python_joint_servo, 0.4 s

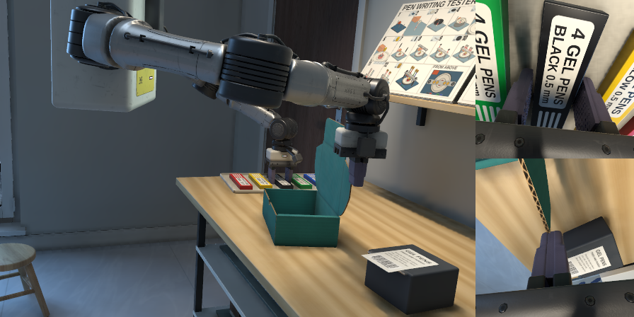R joints 82 39 -91 89 84 -84 -45, 576 -215 184, 0 0 -100, 100 10 0, 0. L joints 53 62 -80 94 71 -68 -40, 468 406 17, 0 0 -100, -96 -27 0, 47. Torso joints 362. Base. Camera 336 -1218 422, -1 98 -21, 100 2 6
right.servo_j([1.434, 0.681, -1.597, 1.561, 1.466, -1.458, -0.779])
right.gripper.move(0.000)
left.servo_j([0.921, 1.083, -1.402, 1.643, 1.231, -1.185, -0.700])
left.gripper.move(0.047)
torso.move(0.362)
base.move(0.000, 0.000, 0.000)

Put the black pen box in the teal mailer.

left.gripper.move(0.041)
